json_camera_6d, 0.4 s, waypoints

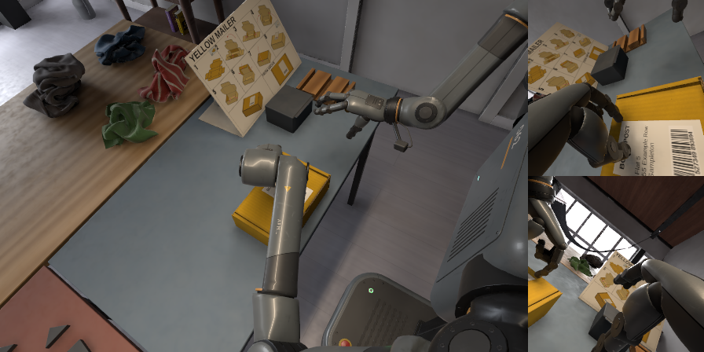R 187 -145 831, -47 23 85, -76 -59 -26, 96, tips 17 -13 122, 29 101 125, 6 107 125, -13 41 66. L 29 -6 840, 9 52 85, -4 86 -52, 20, tips 17 -21 124, 26 -70 125, 6 -44 75, -13 -40 67. Base. Camera 794, -10 -55 -83
{"right": {"position": [0.187, -0.145, 0.831], "rotation": [-0.448, 0.770, -0.453, -0.761, -0.595, -0.259], "gripper": 0.096, "thumb": [0.017, -0.013, 0.122], "index": [0.029, 0.101, 0.125], "middle": [0.006, 0.107, 0.125], "ring": [-0.013, 0.041, 0.066]}, "left": {"position": [0.029, -0.006, 0.840], "rotation": [0.995, -0.009, -0.101, -0.045, 0.856, -0.516], "gripper": 0.020, "thumb": [0.017, -0.021, 0.124], "index": [0.026, -0.070, 0.125], "middle": [0.006, -0.044, 0.075], "ring": [-0.013, -0.040, 0.067]}, "base": [0.000, 0.000, 0.000]}

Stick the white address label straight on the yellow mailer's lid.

{"right": {"position": [0.188, -0.145, 0.830], "rotation": [-0.448, 0.771, -0.453, -0.761, -0.595, -0.259], "gripper": 0.096, "thumb": [0.017, -0.012, 0.122], "index": [0.030, 0.106, 0.123], "middle": [0.006, 0.107, 0.125], "ring": [-0.013, 0.041, 0.066]}, "left": {"position": [0.015, -0.003, 0.802], "rotation": [0.995, -0.009, -0.101, -0.044, 0.857, -0.514], "gripper": 0.058, "thumb": [0.017, 0.007, 0.123], "index": [0.028, -0.099, 0.125], "middle": [0.006, -0.044, 0.075], "ring": [-0.013, -0.040, 0.067]}, "base": [0.000, 0.000, 0.000]}
